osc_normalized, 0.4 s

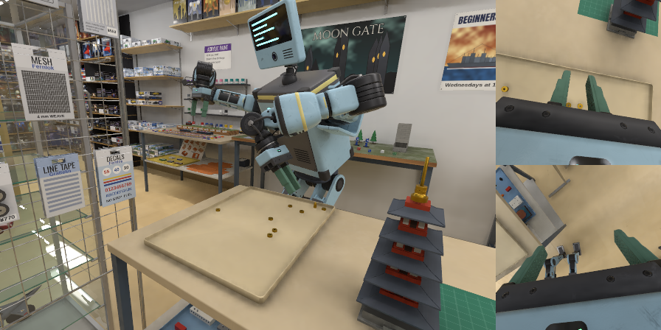R 438 -278 314, 17 0 -98, 0 -100 0, 110. L 481 409 154, -22 61 -76, 94 34 1, 27. Base. Camera 976 865 386, -58 -78 -25, -81 59 3

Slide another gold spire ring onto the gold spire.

[0.000, 0.000, 0.000, 0.000, 0.000, 0.000, -1.00, -0.090, -0.458, -0.311, 0.002, -0.001, 0.013, 0.52, 0.000, 0.000, 0.000]
